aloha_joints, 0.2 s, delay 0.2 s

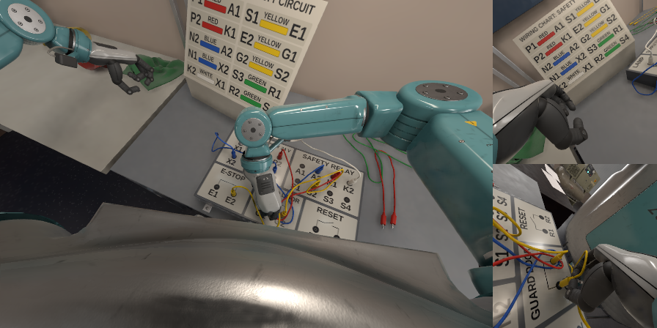R joints 83 7 -99 107 114 -90 -105, 223 -23 917, -7 4 -100, -92 -40 5, 0, tips 17 36 107, 20 53 109, 7 45 63. L joints 69 75 -60 94 101 -59 -14, 500 375 1008, -8 -15 -99, -86 50 0, 9, tips 18 -30 106, 18 -65 108, 6 -43 74. Torso joints 320. Base. Camera 125 9 1354, 44 6 -90, 14 -99 0
[1.209, 1.307, -1.056, 1.644, 1.771, -1.034, -0.247, 0.10, 0.018, -0.030, 0.106, 0.018, -0.065, 0.108, 0.006, -0.043, 0.074, 1.451, 0.128, -1.724, 1.867, 1.982, -1.576, -1.835, 0.00, 0.017, 0.036, 0.107, 0.020, 0.053, 0.109, 0.007, 0.045, 0.063, 0.320, 0.000, 0.000, 0.000]

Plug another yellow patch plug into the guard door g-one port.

[1.209, 1.306, -1.055, 1.643, 1.771, -1.035, -0.247, 0.10, 0.018, -0.029, 0.106, 0.017, -0.065, 0.108, 0.006, -0.044, 0.074, 1.443, 0.128, -1.730, 1.862, 1.972, -1.572, -1.841, 0.00, 0.018, 0.048, 0.101, 0.021, 0.042, 0.102, 0.007, 0.045, 0.063, 0.319, 0.000, 0.000, 0.000]
